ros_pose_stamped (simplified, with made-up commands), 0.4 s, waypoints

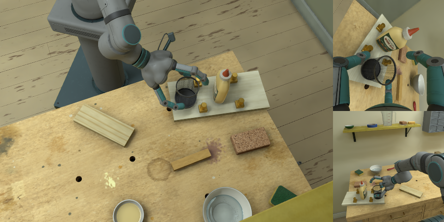R 467 -290 107, 82 4 -58, 32 -86 40, 113, tips 0 -67 179, 56 32 179, -58 33 179. Camera 492 -785 1003, -8 40 -91, 97 25 2
pose: {position: {x: 0.4669, y: -0.2901, z: 0.1072}, orientation: {x: 0.854, y: 0.243, z: 0.447, w: 0.106}}
gripper: {position: 0.1128}
thumb: {thumb_x: 0.0000, thumb_y: -0.0667, thumb_z: 0.1788}
index: {index_x: 0.0563, index_y: 0.0324, index_z: 0.1788}
middle: {middle_x: -0.0579, middle_y: 0.0334, middle_z: 0.1791}

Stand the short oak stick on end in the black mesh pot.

pose: {position: {x: 0.4510, y: -0.3028, z: 0.1567}, orientation: {x: 0.851, y: 0.254, z: 0.449, w: 0.101}}
gripper: {position: 0.1134}
thumb: {thumb_x: 0.0000, thumb_y: -0.0667, thumb_z: 0.1787}
index: {index_x: 0.0565, index_y: 0.0327, index_z: 0.1783}
middle: {middle_x: -0.0578, middle_y: 0.0332, middle_z: 0.1792}
